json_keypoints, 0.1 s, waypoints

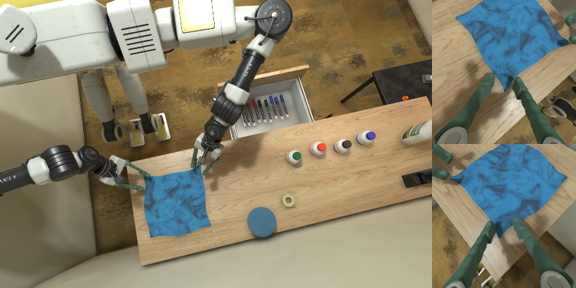R 500 122 272, 33 47 -82, 82 -58 0, 40. L 497 360 273, 38 -38 -84, -71 -71 0, 40. Camera 629 394 1238, -21 5 -98, 22 97 0
{"right": {"points": [459.8, 65.1, 369.6, 475.0, 138.9, 271.5, 524.3, 104.1, 271.5]}, "left": {"points": [451.1, 406.2, 374.3, 475.3, 338.8, 273.4, 518.1, 381.5, 273.3]}}

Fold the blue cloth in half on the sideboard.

{"right": {"points": [476.1, 60.8, 406.6, 491.9, 135.9, 309.5, 541.3, 101.2, 309.5]}, "left": {"points": [470.0, 408.7, 412.7, 493.6, 341.6, 311.5, 536.4, 384.3, 311.2]}}
